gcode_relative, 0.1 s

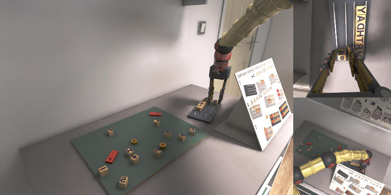R 577 -556 53, 0 0 -100, 100 10 0, 34. Base. Camera 307 345 445, 59 -70 -40, -77 -64 -1

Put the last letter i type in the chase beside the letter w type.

G91 G1 X1.0 Y7.7 Z5.3 A0.1 B0.0 C0.7 S33.6
